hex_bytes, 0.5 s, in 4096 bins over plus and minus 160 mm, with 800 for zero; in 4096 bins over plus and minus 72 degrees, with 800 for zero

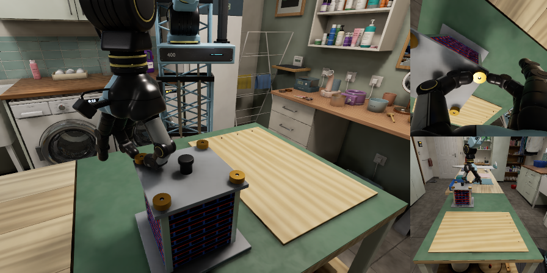R -125 239 373, 0 100 0, -82 0 57, 25, tips 0 -23 157, 30 94 176, 0 26 158, -30 94 176. Base. Camera 413, 0 44 90, 100 -1 0

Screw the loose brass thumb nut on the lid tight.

80E80E8027FC805713CDF8007CC80B800800800800814806800800800800800800
